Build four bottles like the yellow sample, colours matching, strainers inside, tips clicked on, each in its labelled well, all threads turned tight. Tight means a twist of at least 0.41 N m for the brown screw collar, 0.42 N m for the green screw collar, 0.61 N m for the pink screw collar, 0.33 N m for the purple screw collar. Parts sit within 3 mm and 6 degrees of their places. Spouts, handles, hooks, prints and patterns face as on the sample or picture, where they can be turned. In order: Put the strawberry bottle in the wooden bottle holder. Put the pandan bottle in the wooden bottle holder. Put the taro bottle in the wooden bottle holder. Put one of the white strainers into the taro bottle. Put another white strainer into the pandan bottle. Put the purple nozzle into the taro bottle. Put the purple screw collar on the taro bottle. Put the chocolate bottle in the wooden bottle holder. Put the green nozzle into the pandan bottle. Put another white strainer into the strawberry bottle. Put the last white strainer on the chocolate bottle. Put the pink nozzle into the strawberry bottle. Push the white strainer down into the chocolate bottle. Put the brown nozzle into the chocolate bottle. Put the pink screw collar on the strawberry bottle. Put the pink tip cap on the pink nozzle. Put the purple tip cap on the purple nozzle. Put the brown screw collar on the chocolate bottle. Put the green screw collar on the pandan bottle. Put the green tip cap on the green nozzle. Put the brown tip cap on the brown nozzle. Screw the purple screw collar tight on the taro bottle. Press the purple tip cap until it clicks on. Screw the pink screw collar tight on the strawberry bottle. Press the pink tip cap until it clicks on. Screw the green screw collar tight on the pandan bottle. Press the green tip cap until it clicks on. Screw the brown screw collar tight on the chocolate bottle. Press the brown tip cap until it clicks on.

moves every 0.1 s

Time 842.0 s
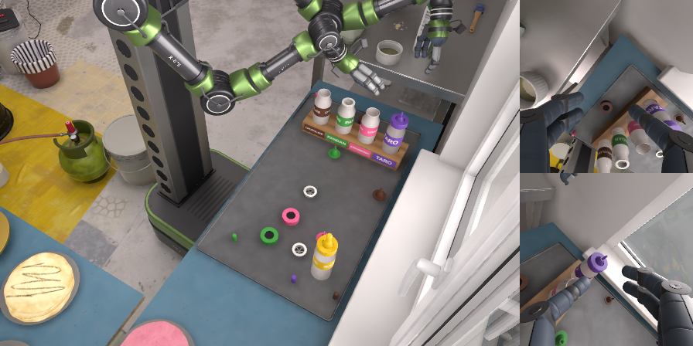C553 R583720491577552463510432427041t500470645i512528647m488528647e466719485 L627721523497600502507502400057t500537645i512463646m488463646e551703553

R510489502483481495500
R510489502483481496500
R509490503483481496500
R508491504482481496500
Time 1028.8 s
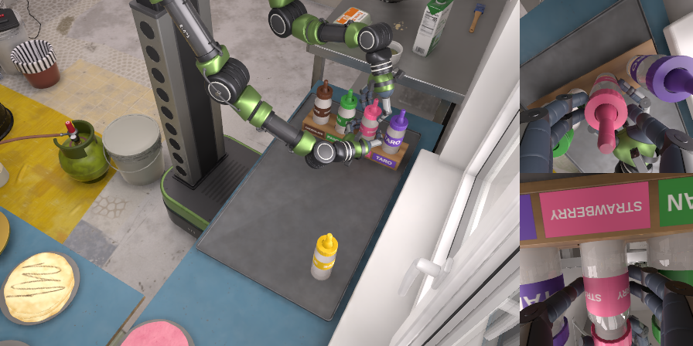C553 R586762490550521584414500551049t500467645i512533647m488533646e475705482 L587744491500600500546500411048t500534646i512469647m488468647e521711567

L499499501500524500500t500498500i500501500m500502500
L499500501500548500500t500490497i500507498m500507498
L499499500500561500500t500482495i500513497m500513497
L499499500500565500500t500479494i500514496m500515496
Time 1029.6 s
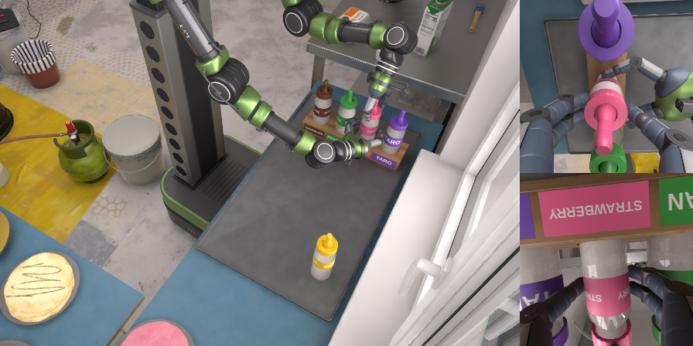C553 R586762490550521584414500551048t500467645i512533646m488533646e475706482 L587744491501600500432501426044t500531645i512471646m488470647e532705561

L499499500500538501500t500499500i500499500m500500499
L499499500500508501500t500501500i500498500m500498500
L499499501500476500500t500503500i500497500m500497500
L499499501500453500500t500503500i500497500m500496500
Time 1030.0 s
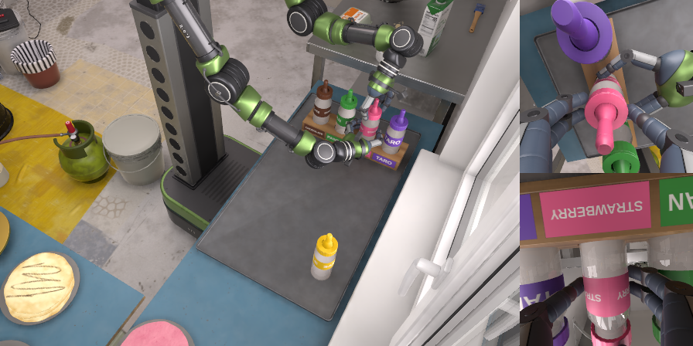C553 R586762490550521584414500551048t500467645i512532646m488533646e475706482 L587744491500600500423500436048t500534645i512469646m488468646e535703558

L499499501500440500500m500497500
L499499501499435500500t500502500i500498500
L499499500499434500500
L499499500499433500500
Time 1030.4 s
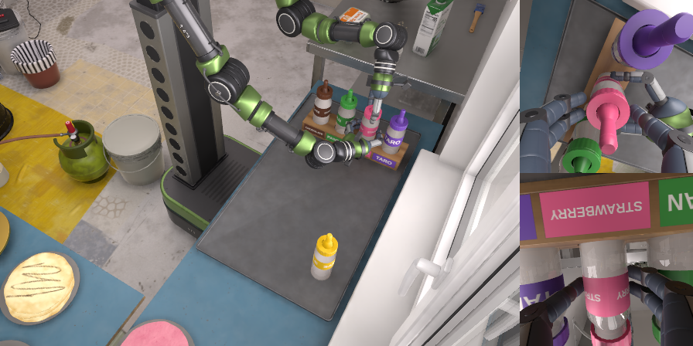C553 R586762490550521584414500551048t500467645i512532646m488532646e475705482 L587744492500600501490500401054t500537645i512466646m488465646e527709564

L499499500499433500500
L498499499499444499500t500492500i500505500m500505500
L498499499499463499500t500490500
L499499499499484499500t500495500
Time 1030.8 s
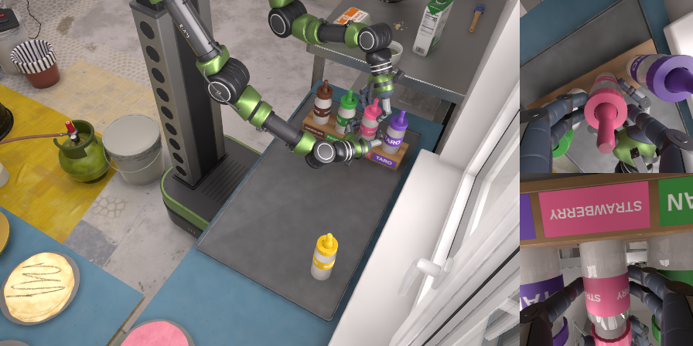C553 R586762490550521584414500551048t500467645i512532646m488532646e475705482 L587744491500600500546500411046t500532645i512469646m488468647e520711567

L499501501500501500500t500503500i500499500m500505500
L499502501500516500500t500496499i500503499m500503499
L499502501500530500500t500485496i500510498m500509498
L499501501500541500500t500476493i500516496m500513497
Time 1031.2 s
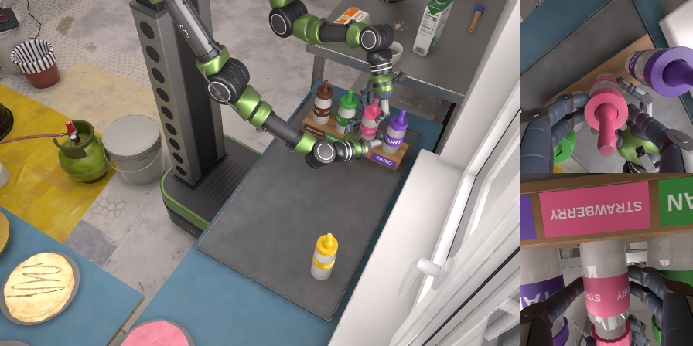C553 R586762490550521584414500551048t500467645i512532646m488532646e475705482 L587745491500600500529500404044t500532645i512470646m488470646e521711567

L499501501500547500500t500475492i500517496m500515496
L499500501500545500500m500516496
L500500500499539500500t500477493i500517496
L500500501499532500500
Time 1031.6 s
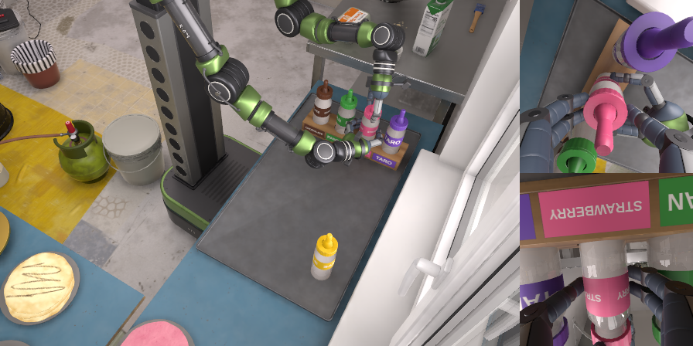C553 R586762490551521584414500552048t500467645i512532646m488532646e475706482 L587745491500600500483500402043t500530644i512470646m488470646e526709565

L499500501500528500500
L499499501500526500500
L499499501500526500500
L499499501500521500500
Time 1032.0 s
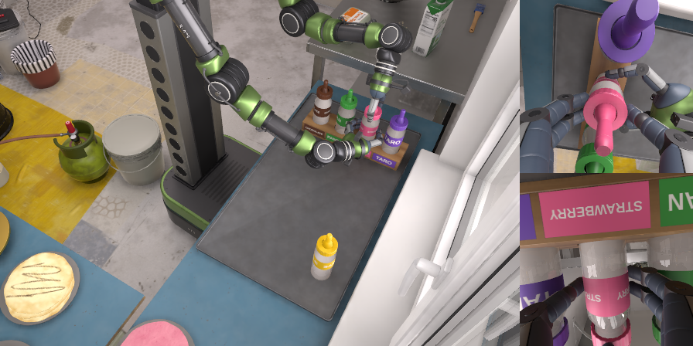C553 R586762490551521584414500552048t500467645i512532646m488533646e475706482 L587745491501600499455500411043t500530644i512470646m488470646e529707563

L499499500500514500500
hold
hold
hold
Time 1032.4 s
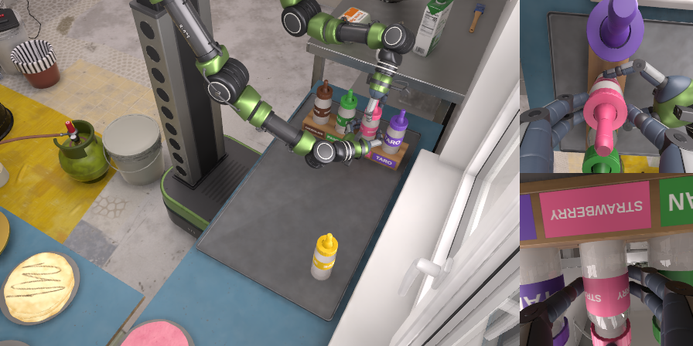C553 R586762490551521584415500552048t500467645i512532646m488533646e475706482 L587745491500600499448500415043t500530644i512470646m488470646e531706562

hold
L499499501500508500500
L499499501500515500500
L499499501500521500500
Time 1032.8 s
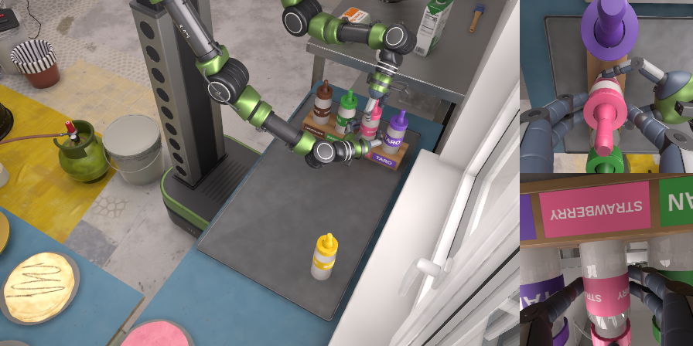C553 R586762490551521584414500552048t500467645i512532646m488533646e475706482 L587745491500600499441500420043t500530644i512470646m488470646e532706561

L499499501500523500500
L499500501500523500500
L499500500500523500500
L500500500500518500500
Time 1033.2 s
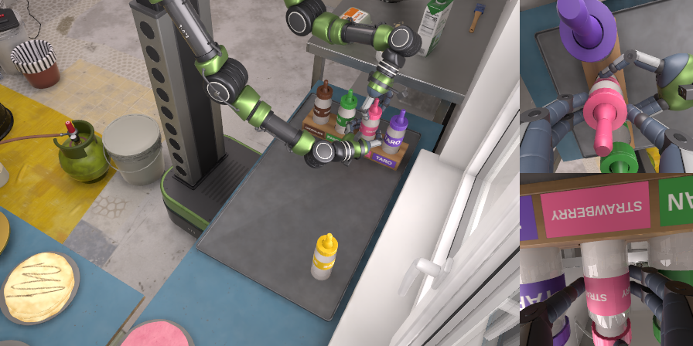C553 R586762490552520583415500553048t500468644i512533647m488533647e474706483 L587745491500600499426500433043t500530644i512470646m488470646e535704559

hold
hold
Rt500519496i500479494
hold
L499500500
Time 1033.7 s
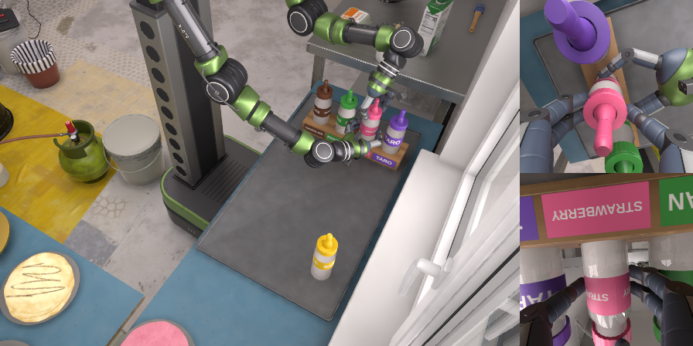C553 R586762490552520583416500554048t500469644i512534647m488533647e474706483 L587745491500600500421500439043t500530644i512470646m488470646e536703558

Rt500510499i500489498m500489498 L499499500t500481495i500517496m500515497
Rt500501500i500501500m500501500 L499498500t500482496i500516496m500513497
Rt500499500i500502500m500502500 L499497500500502500500t500483496i500515496
Rt500498500i500503500m500503500 L499497500500500500500t500484497i500514497m500512498
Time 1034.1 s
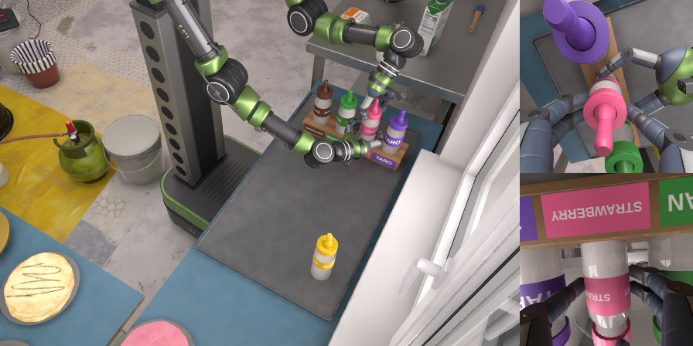C553 R586762490552520583415500553052t500467644i512536647m488535647e474706483 L587745491500600500420500439043t500530645i512470646m488470646e536703558

Rt500497500i500503500m500503500 Lt500485497i500513497
Rt500494501i500505500m500505500 L499498500500501500500m500511498
R498498499t500493501i500503500m500504500 L499498501500493500500t500487497i500512498
R496497496 L499499501500475500500i500511498m500510498
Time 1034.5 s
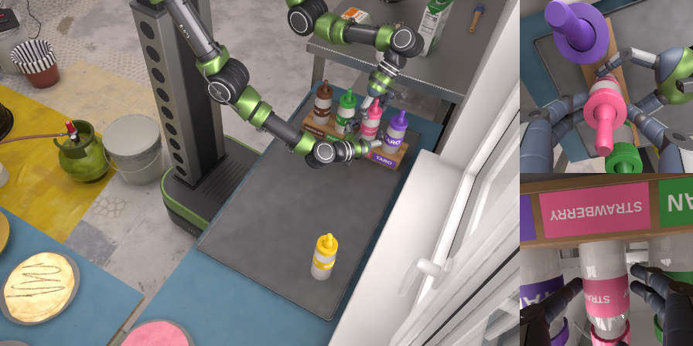C553 R586762490550520584414500551059t500463645i512539647m488538647e475706482 L587744491500600500420500439044t500530645i512470646m488470646e536703558

R493496489t500498500i500500499 L499499501500457500500t500488497
R487494481 L499500501499446500500m500509498
R482492472 L499499501499442500500t500489497i500510497
R477490464 L498499500499441500500t500489498i500510498
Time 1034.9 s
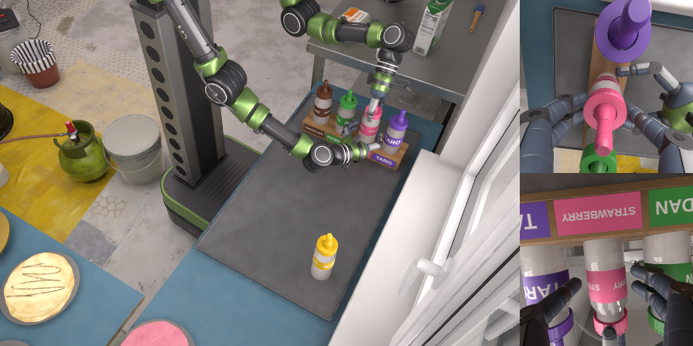C553 R583761485550521584414500551063t500459645i512539646m488540647e472707481 L587744492500600500462500408044t500530645i512470646m488470646e529707563

R477490463 L498499500499440500500
R480492469 L498499500499440499500
R486494479 L499499500499450499500t500494499i500505499m500505499
L499498500499469499500t500500499i500501500m500500501
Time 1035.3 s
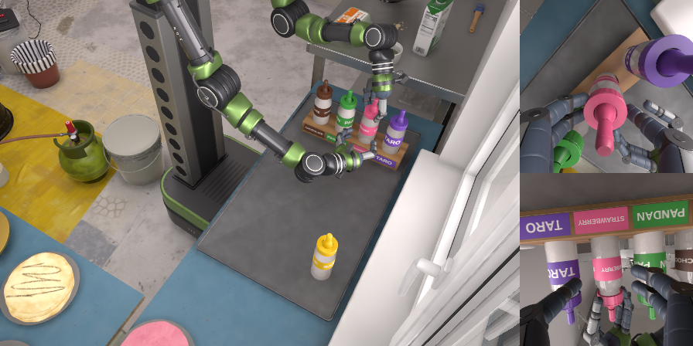C553 R576758474550520584414500551063t500459645i512539646m488540647e468708478 L587744491500600500526500403044t500531645i512470646m488470646e522711567

Lt500501500i500498500m500498500
L499499501500496500500t500502500i500497500m500497500
L499500501500509500500t500503500i500496500m500496500
L499500501501526500500t500505500i500495500m500495500
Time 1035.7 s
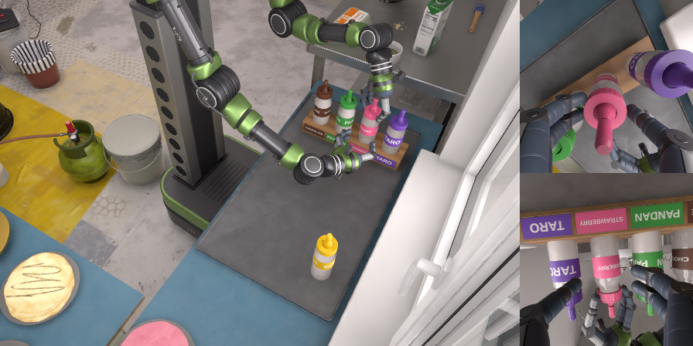C553 R576758473550520584414500551063t500459645i512539646m488540647e468708478 L587744491500600499536499407050t500533645i512467646m488467647e521711567

L499500501501543500500
L500499500500552500500m500498500
L500498500499547500500i500499500
L500499500499531500500
